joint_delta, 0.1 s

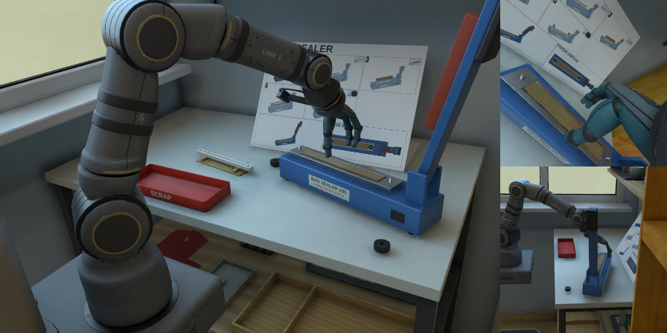R joints 34 13 12 103 2 27 -8, 521 -170 111, 1 0 -100, 96 -29 1, 59, tips 13 4 105, 18 75 106, 3 75 105. Torso joints 436. Base. Camera -280 -479 484, 75 50 -43, 53 -85 -7

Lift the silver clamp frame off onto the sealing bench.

R498505493505491490508499t500500500i500500500m500499500 B500500500
